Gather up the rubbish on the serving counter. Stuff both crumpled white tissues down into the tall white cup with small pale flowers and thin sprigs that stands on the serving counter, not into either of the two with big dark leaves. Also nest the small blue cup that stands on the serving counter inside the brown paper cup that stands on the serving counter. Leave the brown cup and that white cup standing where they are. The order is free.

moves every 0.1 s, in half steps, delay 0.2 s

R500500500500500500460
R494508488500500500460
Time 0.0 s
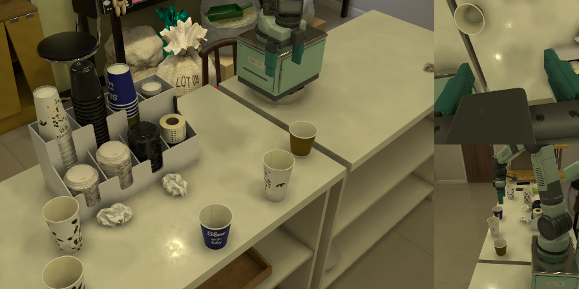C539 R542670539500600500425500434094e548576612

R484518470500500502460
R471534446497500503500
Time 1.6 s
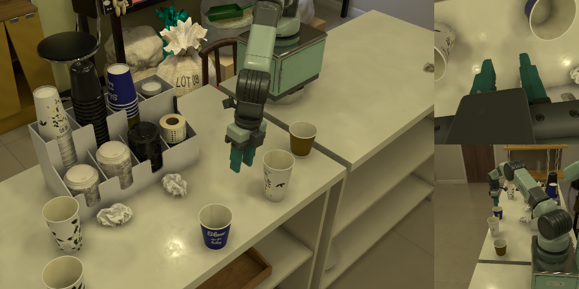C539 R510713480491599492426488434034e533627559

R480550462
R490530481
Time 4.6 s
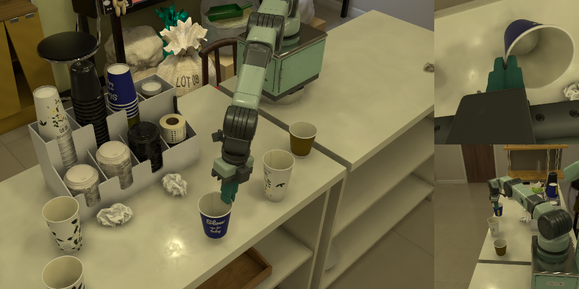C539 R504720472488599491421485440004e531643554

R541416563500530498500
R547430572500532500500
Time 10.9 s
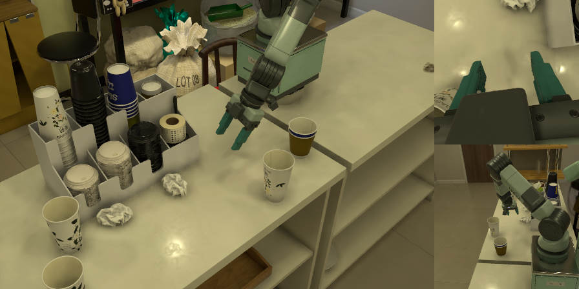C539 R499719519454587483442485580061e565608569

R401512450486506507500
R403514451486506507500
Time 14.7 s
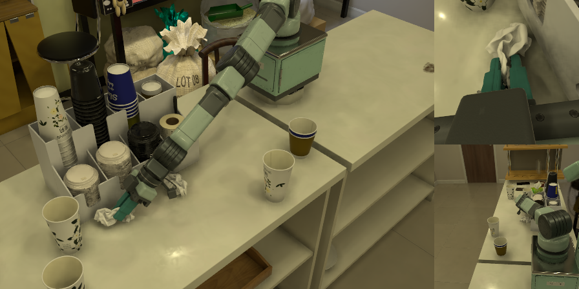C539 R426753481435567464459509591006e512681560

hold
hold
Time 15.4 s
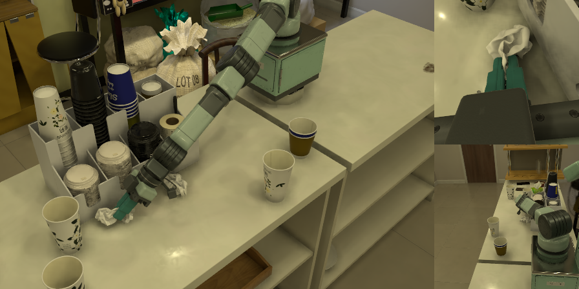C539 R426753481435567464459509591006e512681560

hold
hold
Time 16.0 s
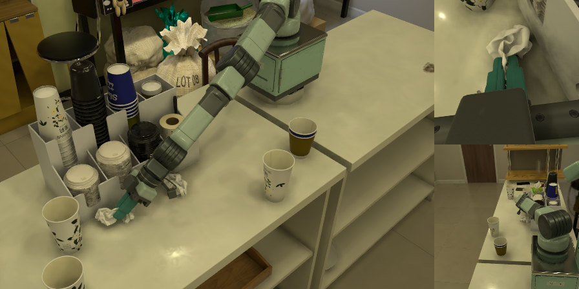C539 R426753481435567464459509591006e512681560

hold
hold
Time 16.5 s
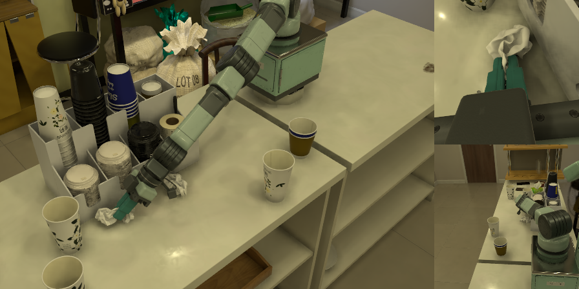C539 R426753481435567464459509591006e512681560

hold
hold
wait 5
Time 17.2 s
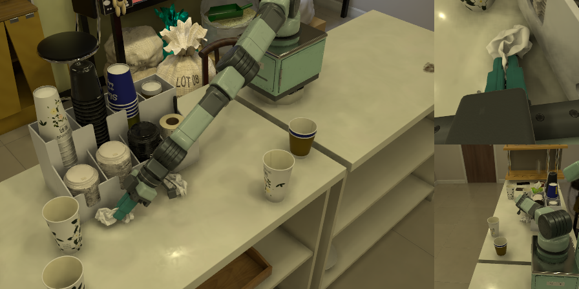C539 R426753481435567464459509591006e512681560

hold
hold
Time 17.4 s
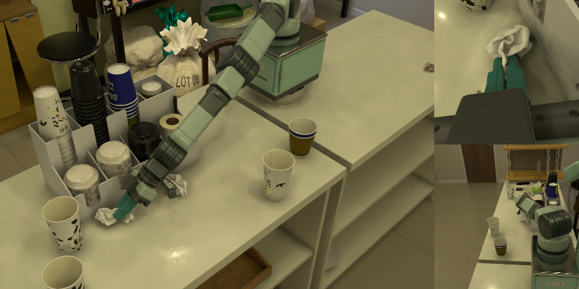C539 R426753481435567464459509591006e512681560

hold
hold
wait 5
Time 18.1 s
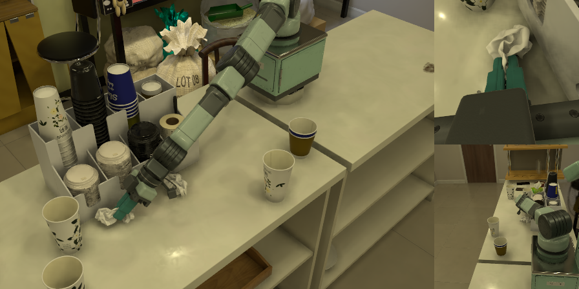C539 R426753481435567464459509591006e512681560

hold
hold
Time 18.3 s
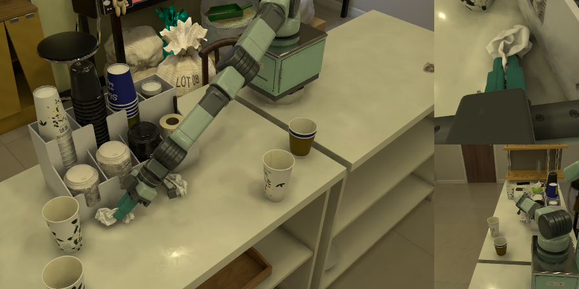C539 R426753481435567464459509591006e512681560

hold
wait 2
R500498500
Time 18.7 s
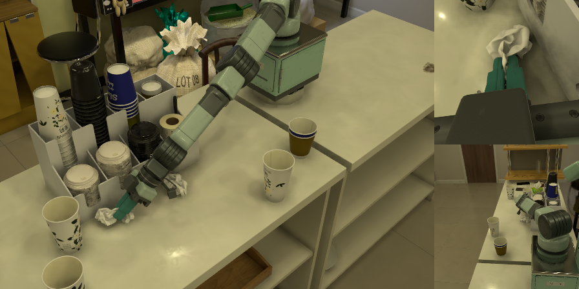C539 R426753481435567464459509591006e512681560

R507482504504496499500
R521460507511492496500
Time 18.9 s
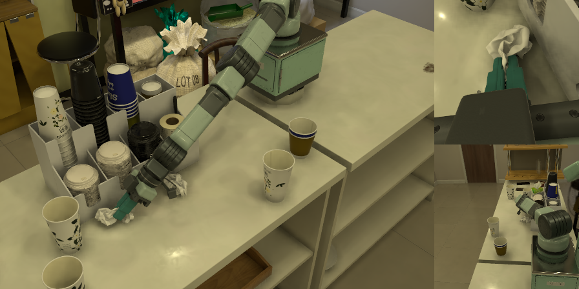C539 R426753481435567464459509591006e512681560

R544442512518488494500
R565434519523486491500
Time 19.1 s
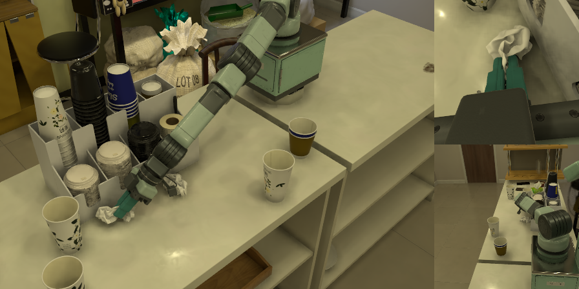C539 R428749482436569464456506590006e515673558

R581430521525482489500e534364496
R589432523526482487500e529372507
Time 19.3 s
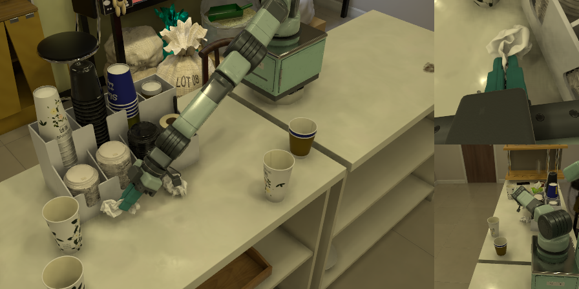C539 R435742484440573467451500587006e519660555

R589438523524482487500e530390513
R591440523524482487500
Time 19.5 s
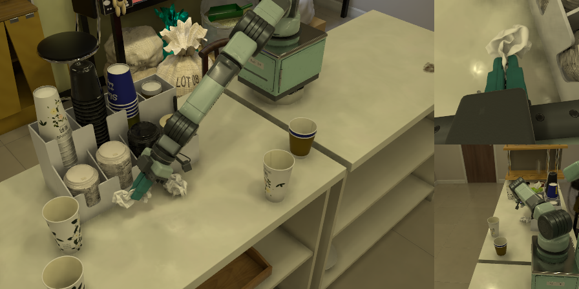C539 R444734486446578469445495583006e523645556

R591442525522482487500
R595442524522480487500
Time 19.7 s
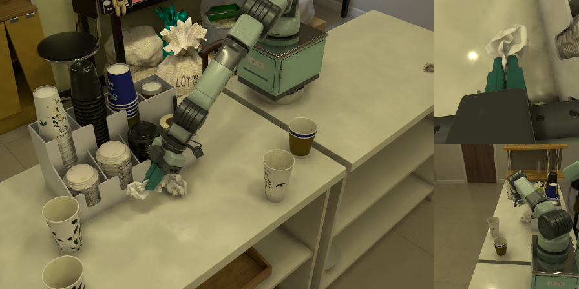C539 R454728489452583472439491579006e526635557

R595448526522478487500
R601450525522478485500
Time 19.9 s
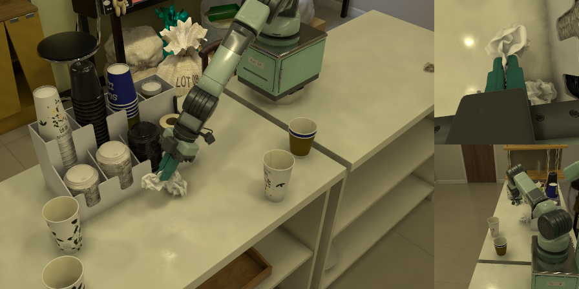C539 R464722491457587475433488573006e530625560

R601458525522478485500
R607462527522474487500
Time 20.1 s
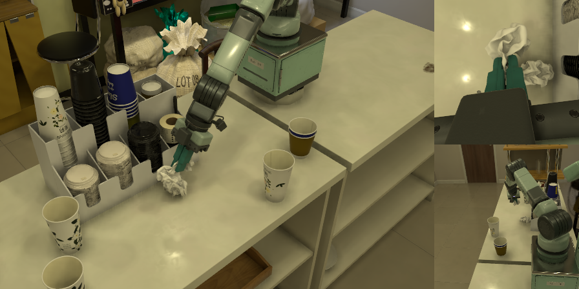C539 R475717494464591478426487566006e532618564

R606470529520472486500
R607474527520472486500
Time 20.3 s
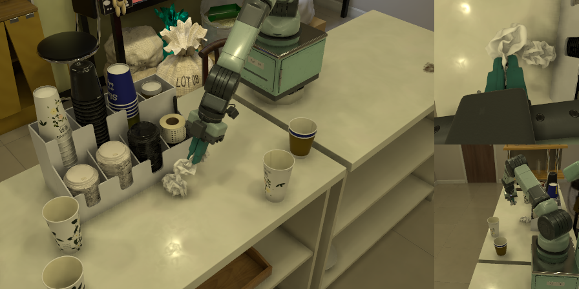C539 R487712496471594482419486557006e536612567

R607480527520472486500
R609484527518470486500
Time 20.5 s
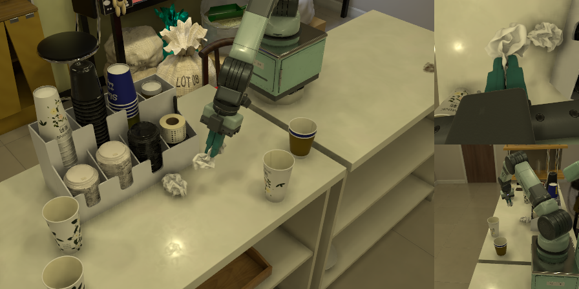C539 R499709499477596486413486547006e538607570

R609488527516470485500
R609492527516470485500
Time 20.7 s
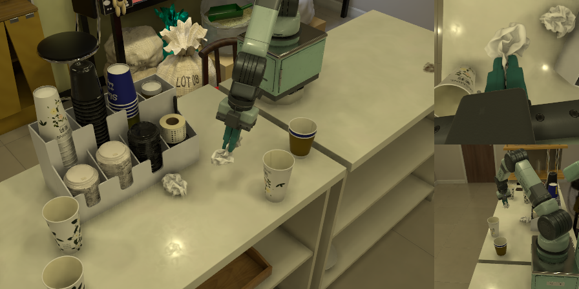C539 R510708502483598490408488536006e541603572

R611496528514468483500
R601500525512470484500
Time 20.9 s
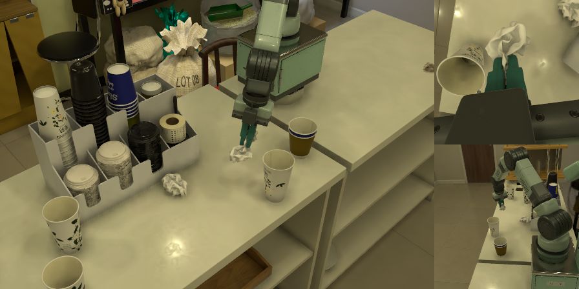C539 R522707505490599494403492525006e543601574

R579502521509476488500
R554502515506484491500
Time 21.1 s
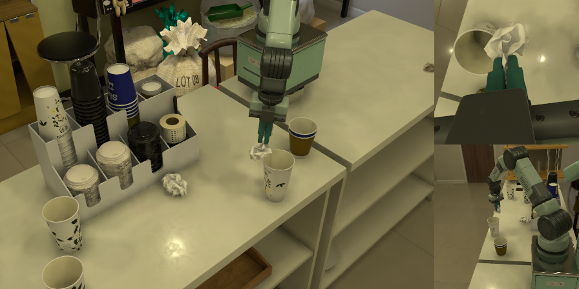C539 R534706508496600497401496513006e544600575

R529502509503492495500
R510500502
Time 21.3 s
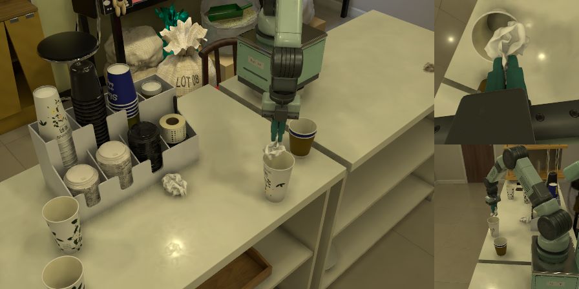C539 R540707510499600499400499507006e545599575

hold
hold
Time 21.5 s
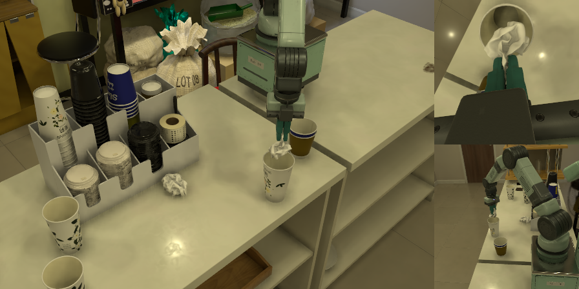C539 R541707510500600500400500505006e545599575

hold
hold
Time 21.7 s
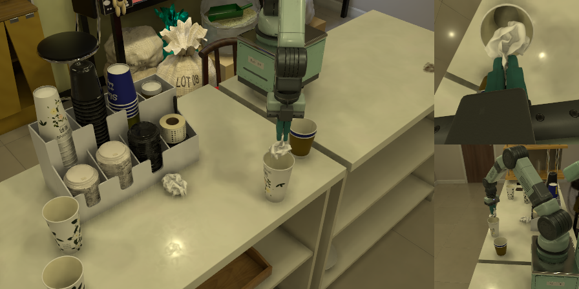C539 R541707510500600500400500506006e545599575

R500500500
hold
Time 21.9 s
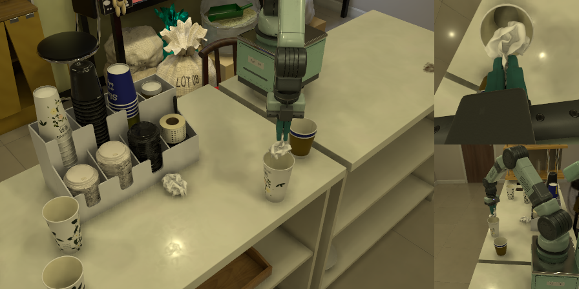C539 R541707510500600500400500506006e545599575

hold
R499524496
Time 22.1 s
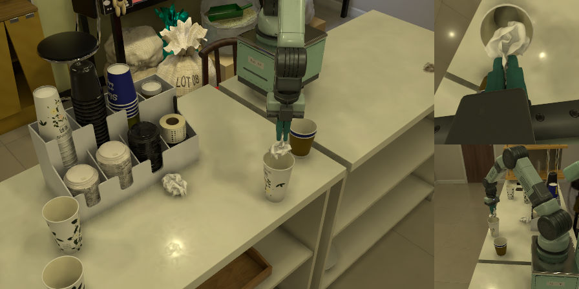C539 R541707510500600500400500506006e545599575

R497550493
R498570491
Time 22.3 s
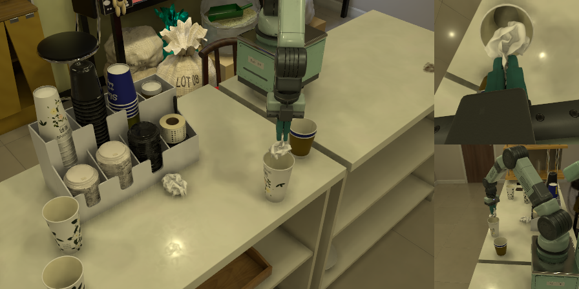C539 R541708510500600500400500506006e545600574

R497582487
R495582487
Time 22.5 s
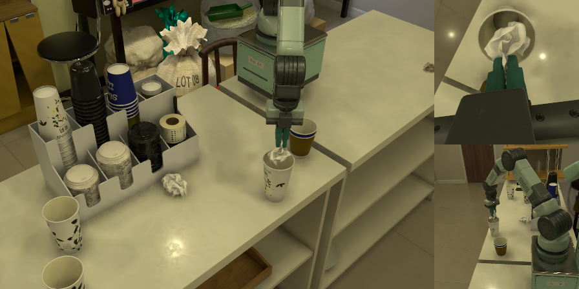C539 R541716509500600500400500506006e545604571

R495576487
R496570491
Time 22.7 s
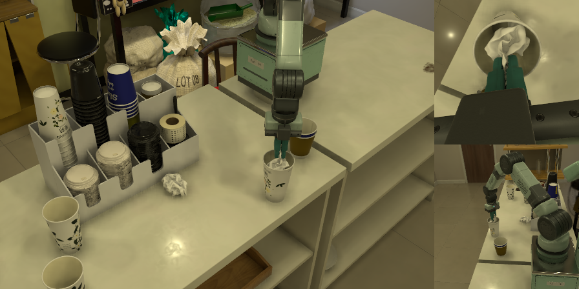C539 R540725507500600500400500506006e544610566

R497566495500498500500
R499558498
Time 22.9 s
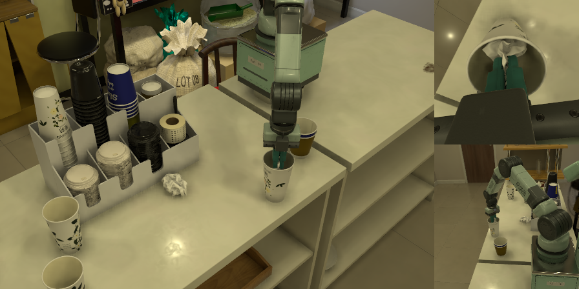C539 R540732506500600500400500506006e544615563

R500546500
R502524499
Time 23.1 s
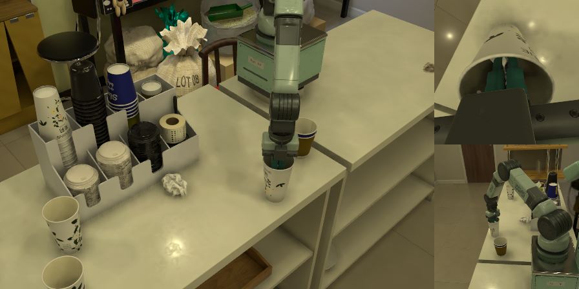C539 R539739506500600500400500505006e544620560

R500506500
R500500500
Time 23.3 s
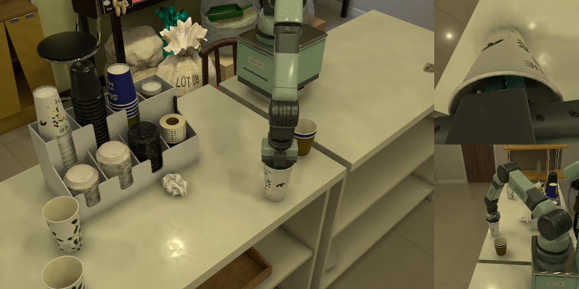C539 R540742506500600500400500505006e544622559

hold
R500500500500500500519
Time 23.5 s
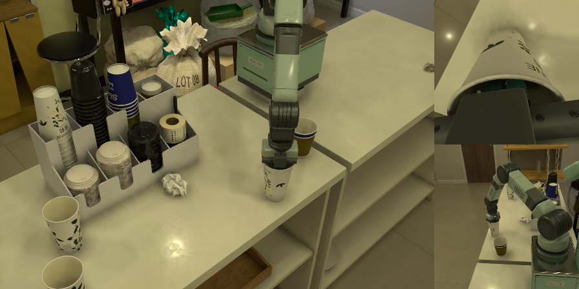C539 R539742506500600500400500505006e544622559

hold
hold
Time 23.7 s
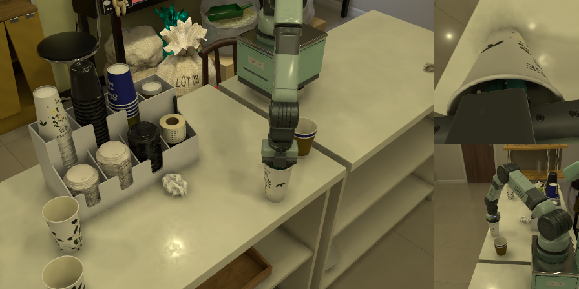C539 R540742506500600500400500505008e544622559

hold
R500498500
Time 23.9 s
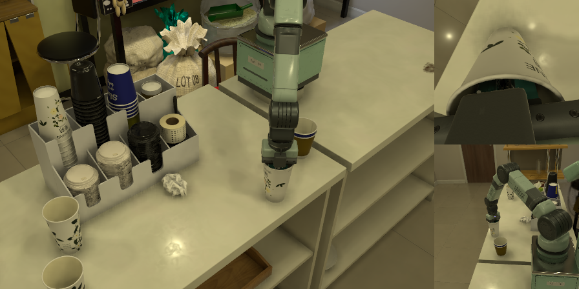C539 R539742506500600500400500505025e544622559

R500480500
R500460500
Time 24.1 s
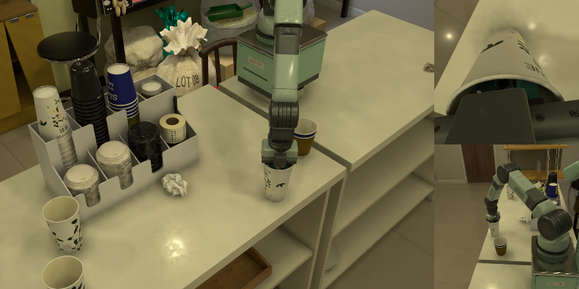C539 R539742506500600500400500505025e544622559

R500436498
R502420500
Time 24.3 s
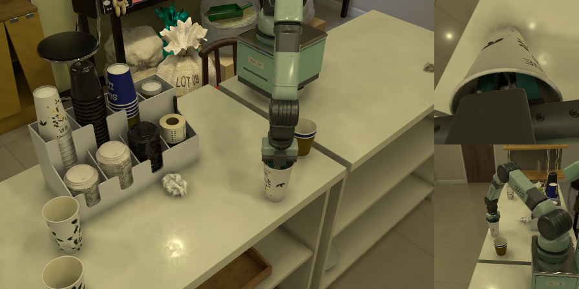C539 R539738506500600500400500505025e544619561

R502414500
R500416500
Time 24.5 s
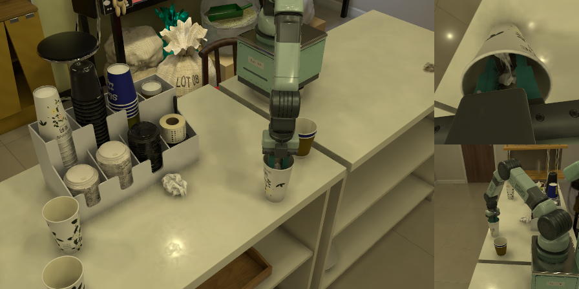C539 R540729506500600500400500505025e544614564

R498432500
R500454500500502500500
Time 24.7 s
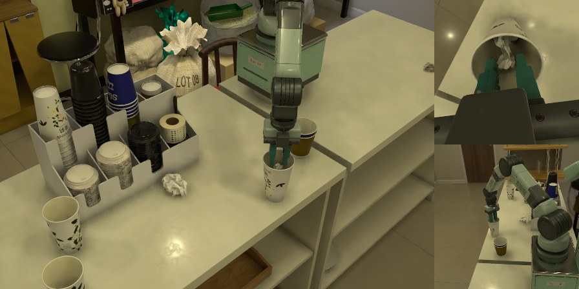C539 R540720506500600500400500505025e545609567

R500478500
R500492500
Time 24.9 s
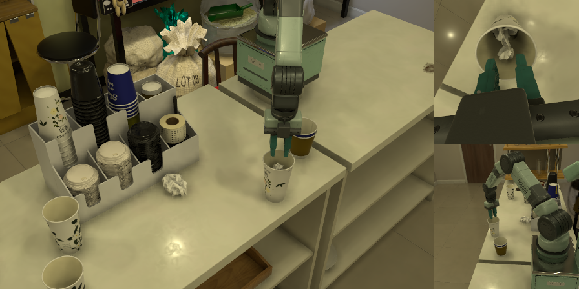C539 R540715506500600500400500505025e545606570

hold
hold
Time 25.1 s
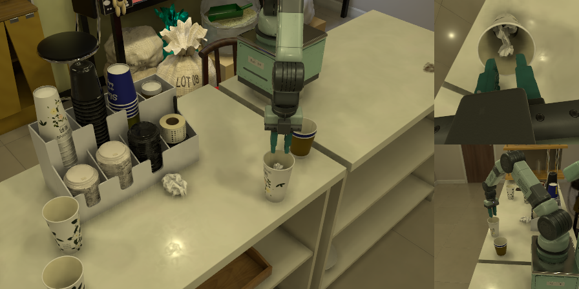C539 R540714506500600500400500506025e545605570

R477500501502498500540
R449500500506494501540
R421500502508492502540
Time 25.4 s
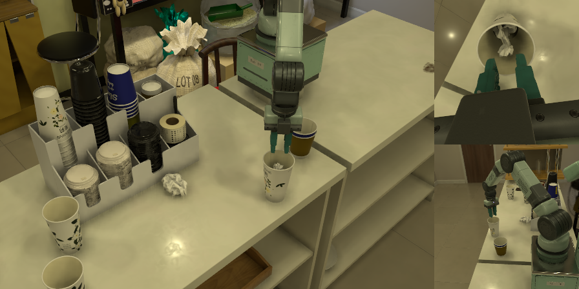C539 R539714506500600500400500505025e544605570

R403500502508492502540
R390502503510490500536e436526493
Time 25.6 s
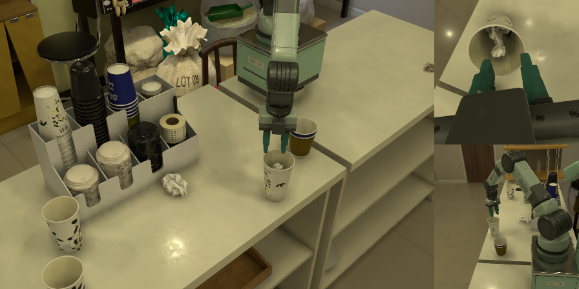C539 R532714506500600502400499503051e540607569

R386508504510490500500
R386514504510490502500
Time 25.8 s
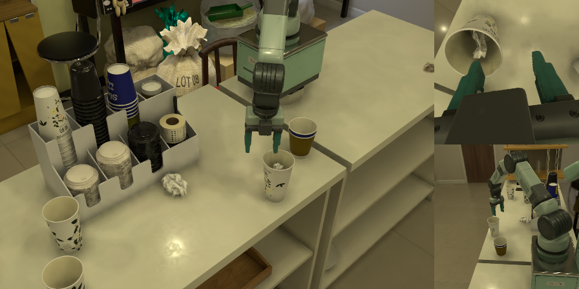C539 R521714506499600505400499500065e534610568

R390520505510488502500
R394526506510490502500
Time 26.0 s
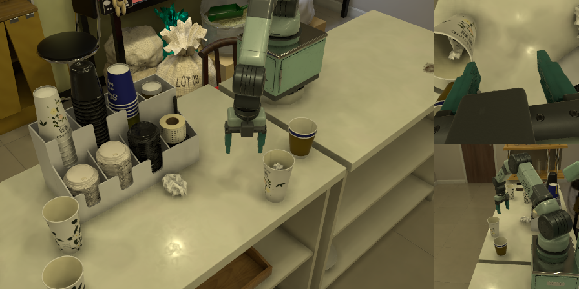C539 R509715507499600509400499496091e527614567

R391534508510490502500
R400544507510490502500
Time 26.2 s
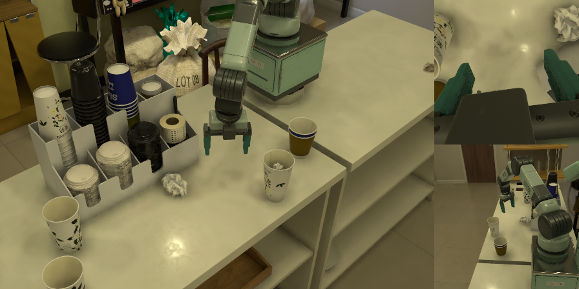C539 R497717507498599513400499491094e521620566

R406552507510490502500
R414560509510490502500
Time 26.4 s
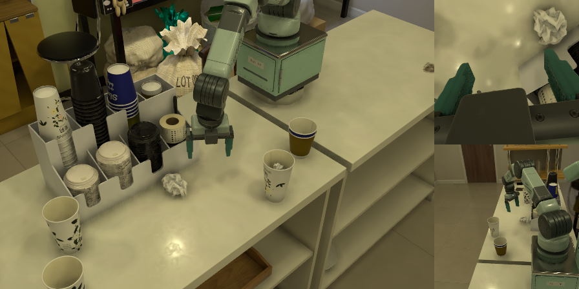C539 R486721508496599517401499487094e516628564

R424566511508490502500
R453556510504494501500
